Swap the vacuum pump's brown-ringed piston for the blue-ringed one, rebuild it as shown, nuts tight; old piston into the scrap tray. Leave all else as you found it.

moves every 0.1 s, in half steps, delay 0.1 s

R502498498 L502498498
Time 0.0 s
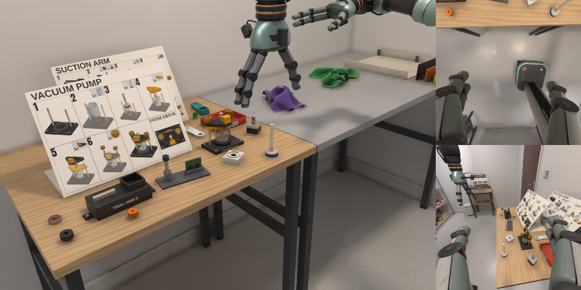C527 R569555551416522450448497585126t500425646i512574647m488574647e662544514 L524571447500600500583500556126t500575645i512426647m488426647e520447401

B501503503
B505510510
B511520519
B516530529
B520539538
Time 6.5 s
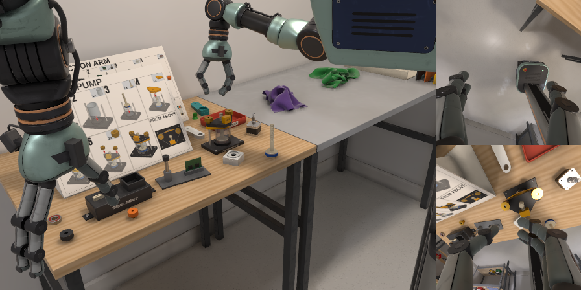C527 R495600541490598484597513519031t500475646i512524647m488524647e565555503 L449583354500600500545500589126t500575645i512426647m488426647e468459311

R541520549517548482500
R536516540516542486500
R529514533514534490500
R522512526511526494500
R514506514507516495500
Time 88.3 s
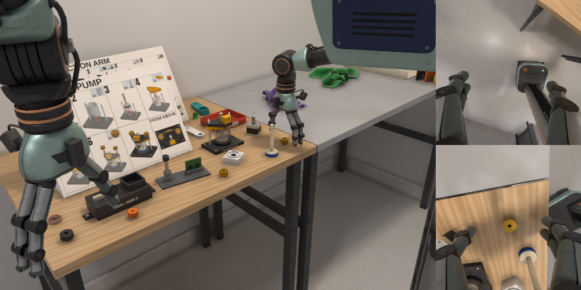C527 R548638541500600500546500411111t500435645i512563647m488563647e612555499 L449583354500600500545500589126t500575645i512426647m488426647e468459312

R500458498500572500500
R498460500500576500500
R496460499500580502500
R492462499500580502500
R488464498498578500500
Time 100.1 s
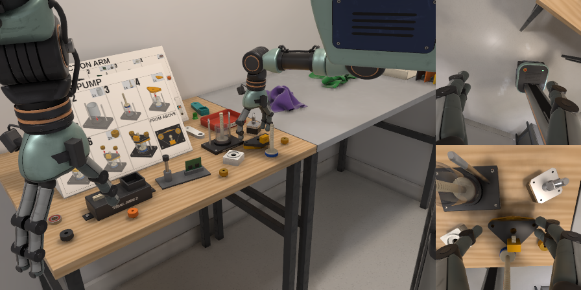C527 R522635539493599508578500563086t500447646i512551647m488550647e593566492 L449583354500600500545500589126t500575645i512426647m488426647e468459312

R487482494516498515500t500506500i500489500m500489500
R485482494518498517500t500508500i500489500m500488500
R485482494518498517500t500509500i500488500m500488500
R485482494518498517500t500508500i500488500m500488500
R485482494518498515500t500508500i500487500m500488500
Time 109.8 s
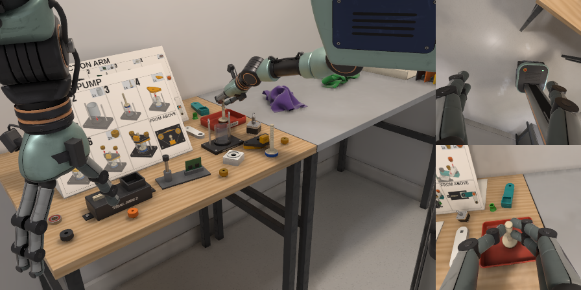C527 R499625585457562565583500555005t500488645i512511647m488511646e580564496 L449583354500600500545500589126t500575645i512426647m488426647e468459312

Rt500502499i500499499m500499499
Rt500499500i500501500m500501500
Rt500498500i500502500m500502500
Rt500497500i500503500m500503500
Rt500496500i500504500m500505500
Rt500492500i500508500m500508500
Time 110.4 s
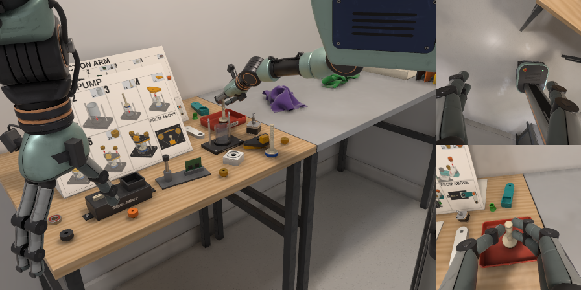C527 R499625585457562565583500555012t500485645i512514646m488514646e580564496 L449583354500600500545500589126t500575645i512426647m488426647e468459312

hold
hold
hold
hold
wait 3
R502494498
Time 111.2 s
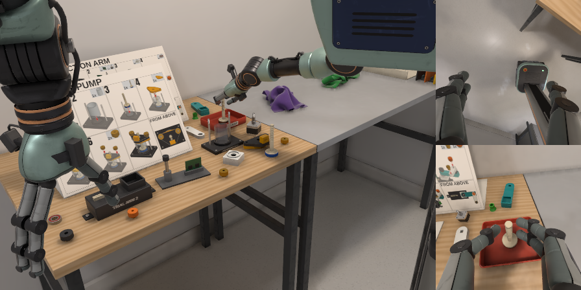C527 R499625585457562565583500555025t500478645i512521647m488521646e580564496 L449583354500600500545500589126t500575645i512426647m488426647e468459312

R507478491
R515460484
R518450474
R521452467
R530468450
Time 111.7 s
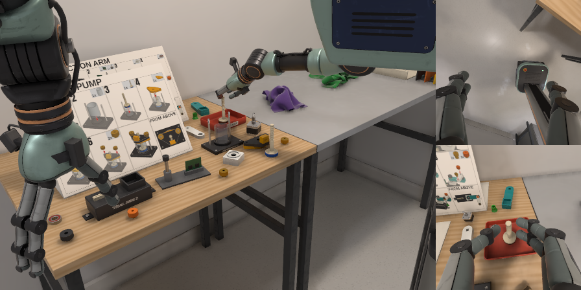C527 R502616581457562565583500555025t500478645i512521647m488521646e590564495 L449583354500600500545500589126t500575645i512426647m488426647e468459312

R539486433
R549496419502500500500
R553498409504500503500
R555498405504500503500
R556500401504500503500
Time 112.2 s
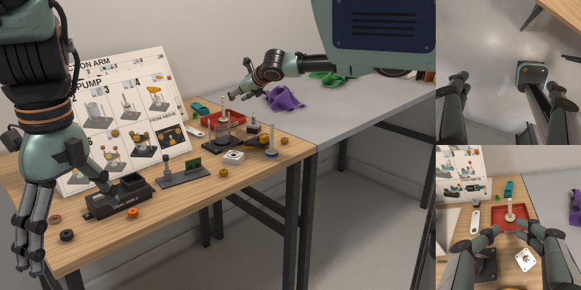C527 R514615559456561566583499555025t500478645i512521647m488521646e611564487 L449583354500600500545500589126t500575645i512426647m488426647e468459312

R555500405
R555500405502500502500
R556500403504500503500
R555500405504500503500
R555500405504500503500
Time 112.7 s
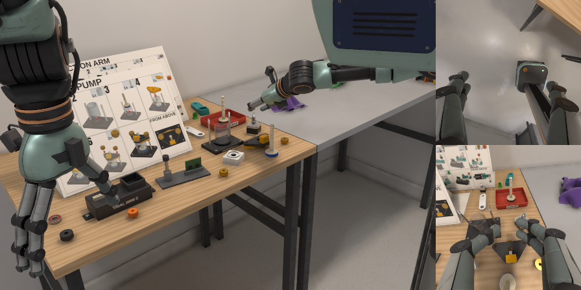C527 R529615534455558568583499555025t500478645i512521647m488521646e628561471 L449583354500600500545500589126t500575645i512426647m488426647e468459312

R553500407
R550502413502500502500
R544504424502500502500
R533506442502500502500
R522504463
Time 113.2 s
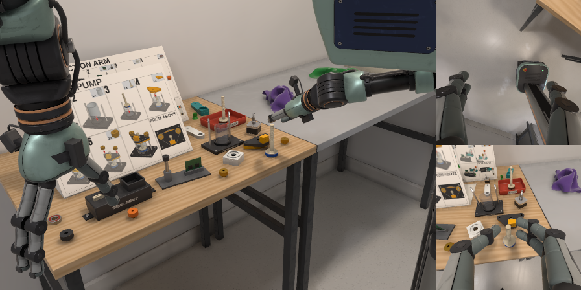C527 R540615513455556569584500555025t500478645i512521647m488521646e637556447 L449583353500600500545500589126t500575645i512426647m488426647e468459312

R513504482
R507502493
hold
hold
hold
hold
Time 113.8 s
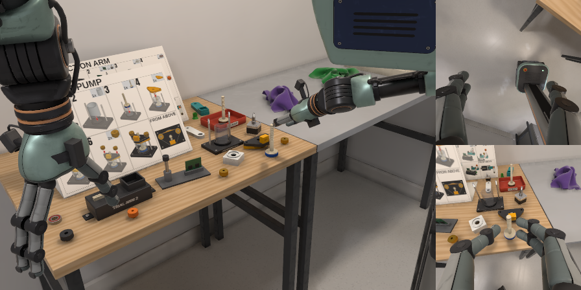C527 R542616511454556569583500555025t500478645i512521647m488521646e638555444 L449583354500600500545500589126t500575645i512426647m488426647e468459312

hold
R502500502
hold
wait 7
R495514509t500501500i500499500m500499500
R487530520t500505499i500497499m500497499
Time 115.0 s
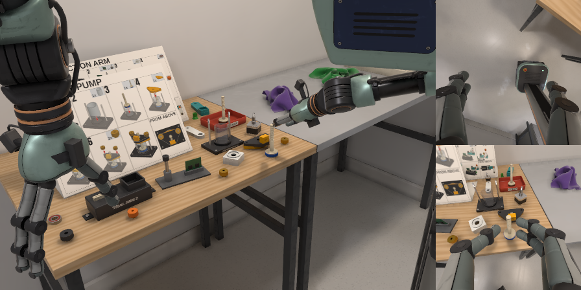C527 R541617512454556569583500555025t500478645i512521647m488521646e637556445 L449583354500600500545500589126t500575645i512426647m488426647e468459312

R481538529t500501500i500499500m500499500
R479538533t500504499i500497499m500497499
R481530529t500501500i500499500m500500501
R486520522t500504499i500497500m500498500
R494510513t500499501i500500501m500500501
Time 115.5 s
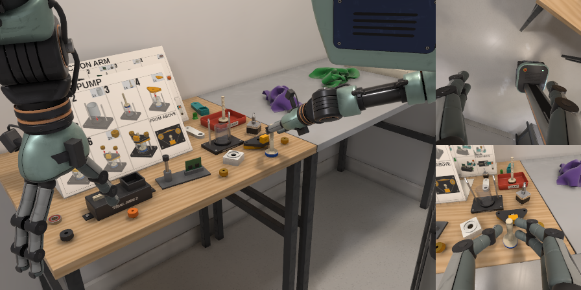C527 R536626519454556569583500555019t500482645i512518646m488519646e630562450 L449583354500600500545500589126t500575645i512426647m488426647e468459312

hold
hold
hold
Rt500504500i500495500m500495500
Rt500505500m500494500
Rt500506500i500494500m500494500
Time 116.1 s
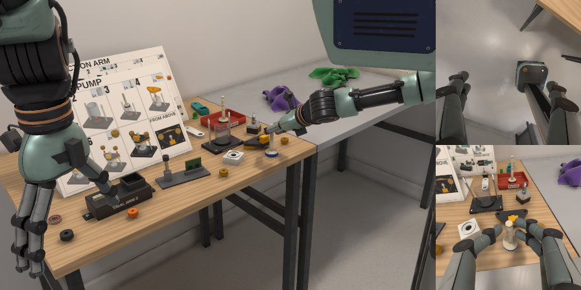C527 R536626520454556569583500555017t500483646i512517647m488517647e630562451 L449583354500600500545500589126t500575645i512426647m488426647e468459312

Rt500505500i500494500m500494500
Rt500505500i500494500m500494500
Rt500501500i500494500m500497500
Rt500504498i500498498m500497498
Rt500507496i500496497m500495497
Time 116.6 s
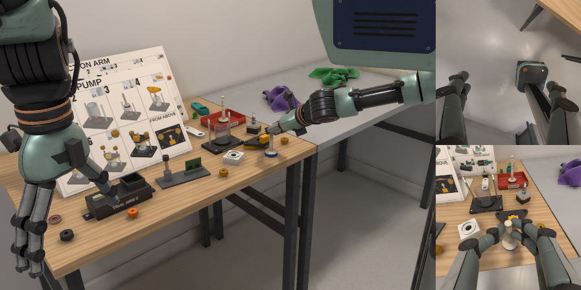C527 R536626520454556569583500555007t500487647i512511648m488511648e630562451 L449583354500600500545500589126t500575645i512426647m488426647e468459312

Rt500510496i500495497m500494497
hold
Rt500508497
Ri500494498
hold
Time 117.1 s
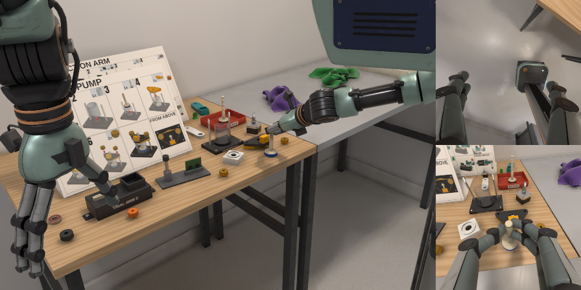C527 R535626520454556569583500555006t500488645i512511647m488511647e630562451 L449583354500600500545500589126t500575645i512426647m488426647e468459312

R502496500
R502478498
R502458498
R502444500500498500500
R500436502
